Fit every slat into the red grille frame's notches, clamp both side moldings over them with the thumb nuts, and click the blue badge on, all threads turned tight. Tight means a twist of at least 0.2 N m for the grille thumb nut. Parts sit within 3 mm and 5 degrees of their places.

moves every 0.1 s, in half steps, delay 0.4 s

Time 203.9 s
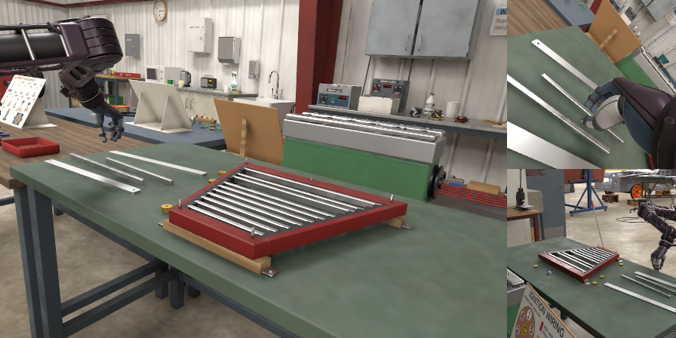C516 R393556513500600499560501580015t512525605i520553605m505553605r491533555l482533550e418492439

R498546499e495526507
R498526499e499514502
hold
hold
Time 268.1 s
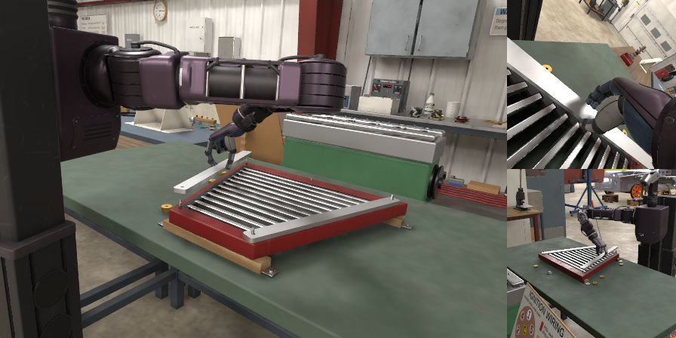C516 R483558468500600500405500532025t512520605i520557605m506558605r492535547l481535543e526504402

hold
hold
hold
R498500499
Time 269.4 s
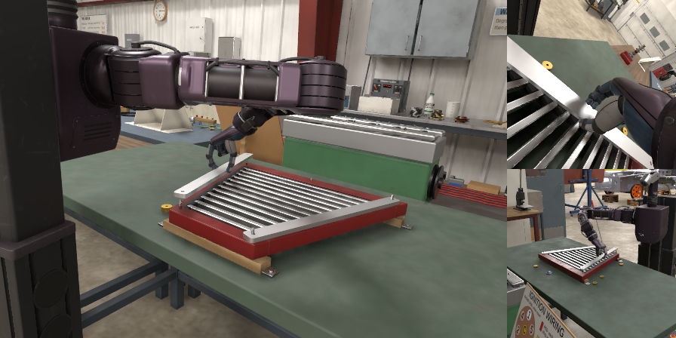C516 R483561468501600502406500533025t512520605i520557605m506558605r492535547l481535543e526505401

R493500503
R492500501
R492502501e498494503
R494502501e499496502
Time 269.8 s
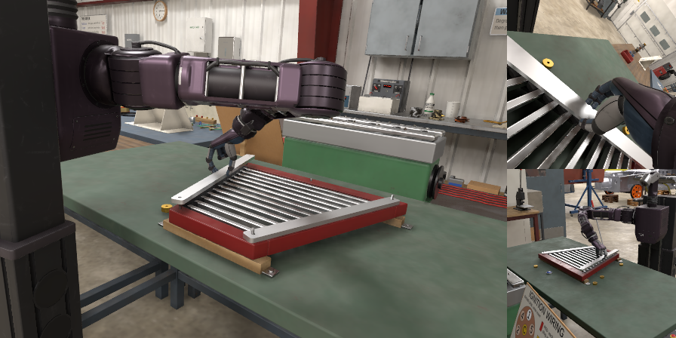C516 R483563468502600503406501534025t513520604i520557605m506557605r492536547l481535543e526505401

R497504500e500498500
R500506500e500502497
R500508500e500500497
R500508500
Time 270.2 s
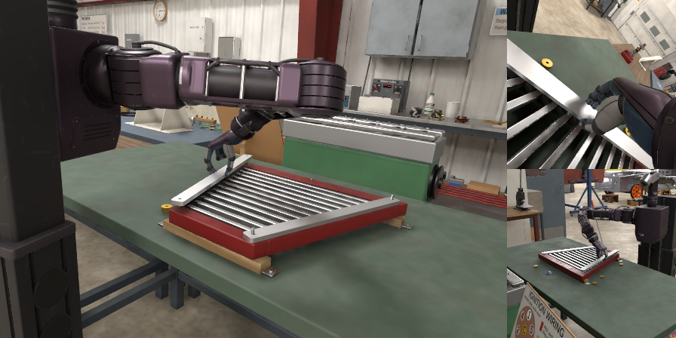C516 R482564468502600503406501534025t512520604i520557605m506557605r492536547l481535543e526505402

R500506500
R498506499
R497508500
R497508500
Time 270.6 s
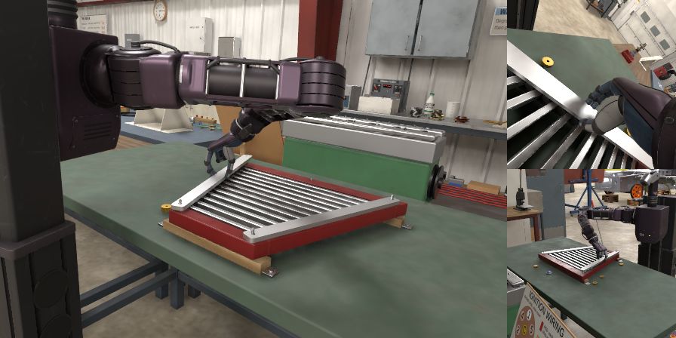C516 R482565468502600503406501534025t512520604i520557605m506557605r492536547l481535543e527505402

hold
hold
R498500499t502517496i499493499m499491497
Rt501507499i500497500m500496499
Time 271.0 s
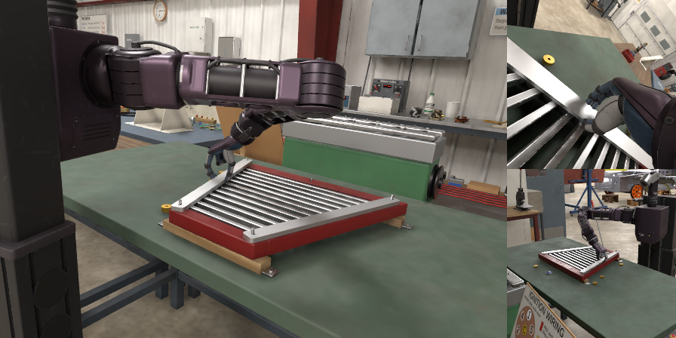C516 R482567468502600503406501534025t512520604i520557605m506557605r492536547l481535543e527505403

R498500499500500500500t500499500i500501500m500501500
Rt500497500i500503500m500503500
Rt500496500i500505500m500505500
Rt501492500i500510500m500509500r500500501l500500502
Rt501494500i500508500m500507500r500498505l501498504
Rt500497500i500504500r500499504l501497504
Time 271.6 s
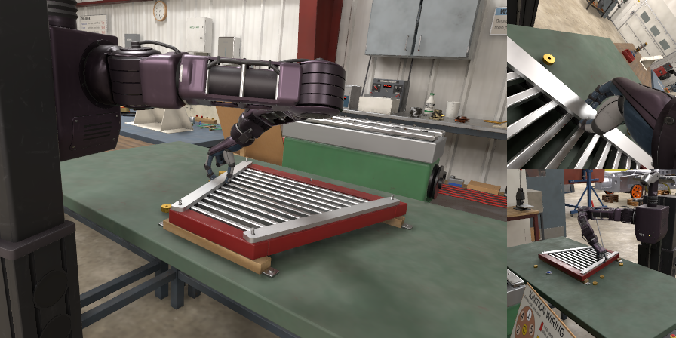C516 R482568468502600503406500534026t512518605i520557605m506558605r492536547l481535543e527505403

Rr500498506l501498504
Rl500500502
Rr500499504l500500502
R497498500
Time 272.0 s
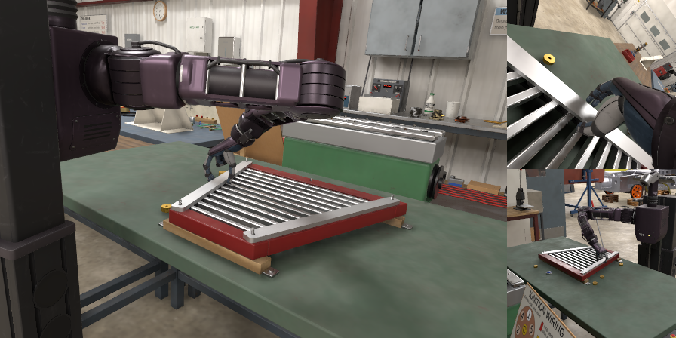C516 R483568468501600503406500534041t513512605i520566605m506566605r492536548l482535545e527506403

R497494500l500500501
R499482502l500500501
R498468503499500502500
R495450518496500502500
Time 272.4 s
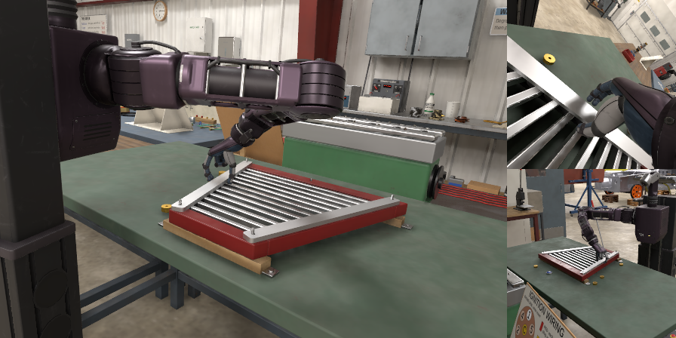C516 R482568468502600503406501534042t512512605i520566605m506567605r492534554l482533548e527506403

R489438541
R481452572497502500500
R475476595497504500500e496470597
R474496604
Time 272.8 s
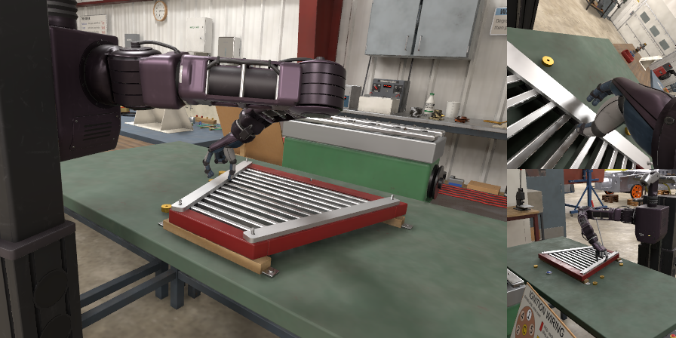C516 R482564469501600502406500534042t512512605i520566605m506567605r492534555l482533550e527505402

R475506602500504500500
R479522583
R485536560
R492550533
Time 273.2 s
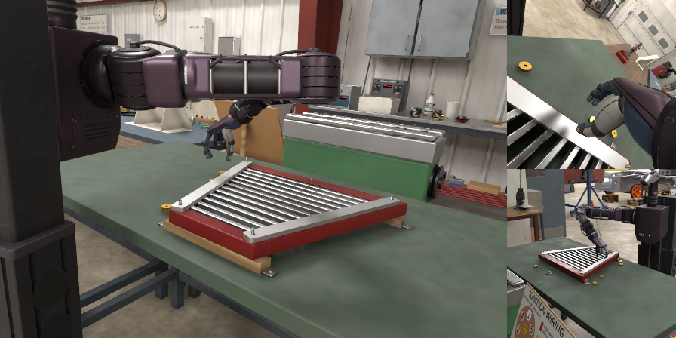C516 R479555481500600500406500535042t512512605i520566605m506567605r492534555l482533550e526500416

R496558512
R499554502
R498544499
R498524499
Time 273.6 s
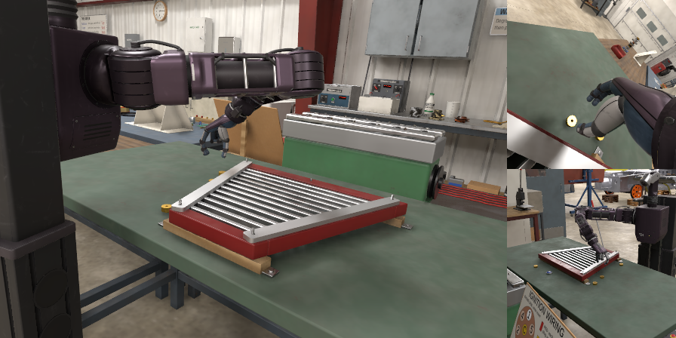C516 R475559499500600499407500537042t512512605i520566605m506567605r492534555l482533550e523500434

hold
R497500500
Re502494501
hold
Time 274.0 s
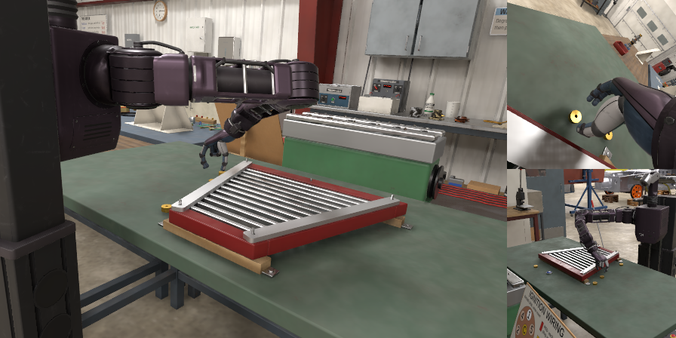C516 R475570501500600500407500537042t512512605i520566605m506567605r492534555l482533550e522506437

hold
hold
R497508498t500503500i500499500m500499500
R497520498t501510499i500496500m500496499r500500499l500500499
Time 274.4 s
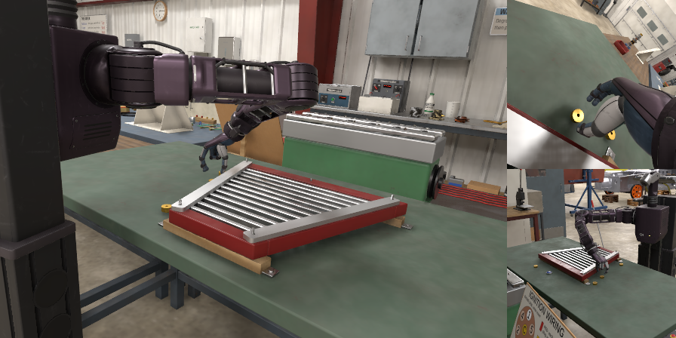C516 R475571501500600500407500537042t512512605i520566605m506567605r492534555l482533550e522506437

R496528499t501504500i500498500m500498500r499500500l501500500
R496530499t501511498i499494499m499494499r500500498l500500499
R496528499t500497500i500501500m500500501r500500501l500500501
R497526498i500501500
Rr500500501
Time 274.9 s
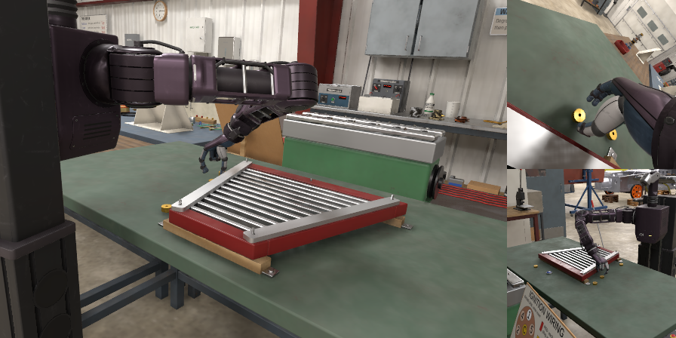C516 R475573500500600500407500537038t512514605i520565605m506566605r492534555l482533550e522506437

R498504499
hold
hold
Rt500505500i500496500m500494499
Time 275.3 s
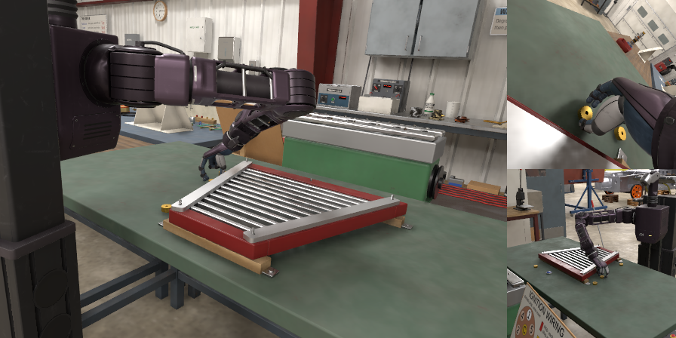C516 R475579500500600500407500537033t513518604i520563605m505563605r492533555l482533550e521510439

hold
Rt500505500i500496500m500494500
Rt500504500i500496500m500495500
Rt500504500i500496500m500496500
Ri500496500m500495500
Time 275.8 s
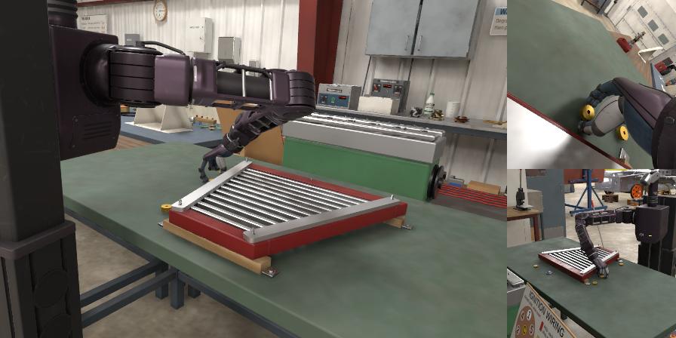C516 R475580500500600500407500537032t513517604i520562605m506562605r492534556l482533550e521510439

Rt500501500i500496500m500495500
Rt500499500i500496500m499500500
Ri500495500m500501500
Ri500497500
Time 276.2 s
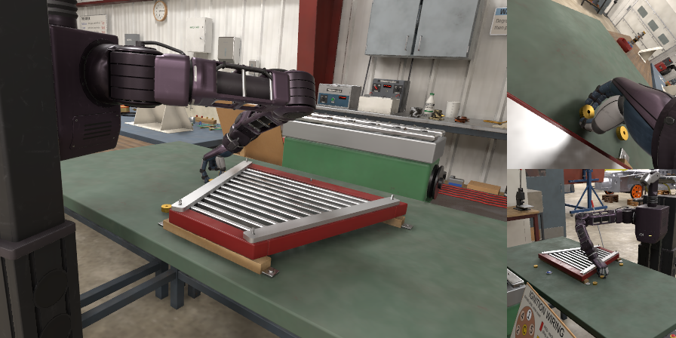C516 R475580500500600500407500537022t513522604i520557605m506556605r492534556l482533550e521510439

Rt500506499i500499499m500496499
Rt501512498i499498499m500493498r500500498l501500498
Rt501515496i499496498m500492497
Rt501511498m500495499r500500497
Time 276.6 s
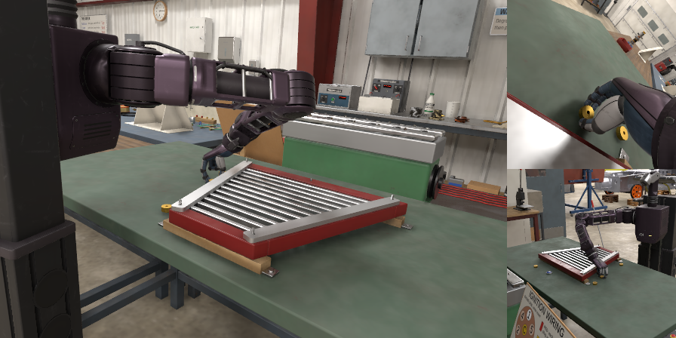C516 R475580500500600500407500537022t513520605i520554606m505555605r492534556l482533550e521510439

Rt500508498i500496499m500496499l501500498
R497496500r500500498
R497486500r500500498l500500498
R497472500t501508498i499496499r500500498l500500498
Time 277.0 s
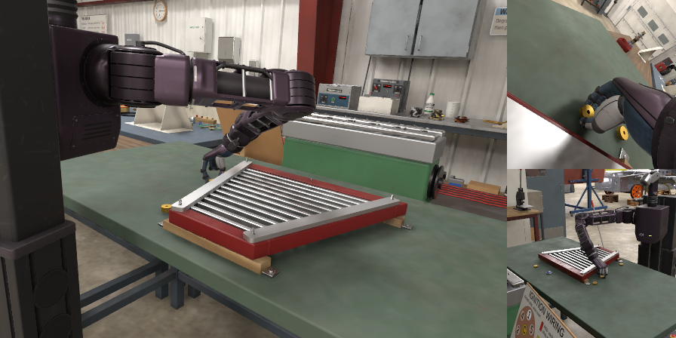C516 R475580500500600500407500537018t513523604i520554605m506553605r492533554l482533549e521510439

R498450499e506470492
R498422499r500500498l500500498e504460491
R510406507e504456488
R530408523
